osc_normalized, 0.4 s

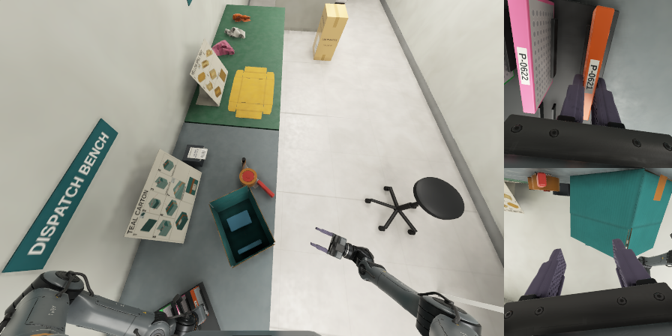R 279 -305 130, 41 91 -7, -89 38 -25, 64. L -12 225 82, 0 0 -100, 48 -88 0, 16. Base. Head 0 64. Camera 222 0 1003, 44 0 -90, 0 -100 0

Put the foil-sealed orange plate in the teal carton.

[0.000, 0.000, 0.000, 0.000, 0.000, 0.000, -0.37, 0.001, 0.000, 0.037, 0.000, 0.000, 0.000, 0.73, 0.000, 0.000, 0.000, 0.000, 0.000]
